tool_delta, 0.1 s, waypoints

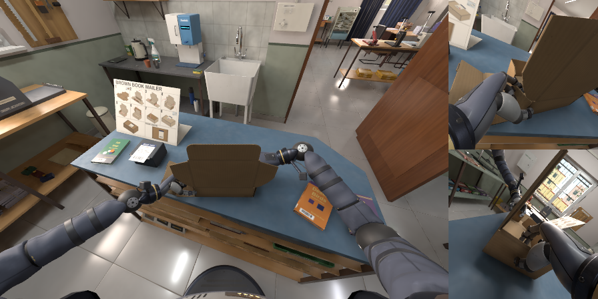R 110 532 367, -44 90 0, -90 -44 -1, 36, tips 15 21 124, 23 72 125, 6 72 125, -10 40 66, -21 39 60. L -120 539 318, 88 47 -2, -5 4 -100, 25, tips 16 -19 124, 17 -74 125, 7 -44 64, -10 -42 58, -22 -41 53. Base. Head 0 46. Camera 589, 0 72 70, 100 0 0

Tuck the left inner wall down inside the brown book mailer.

R499499506531500500497t500501500i501500501m501499500r500500500l501500499 L496501503499501499486t500495500i498504500m500499501r500500500l500500500 B500500500 E497499
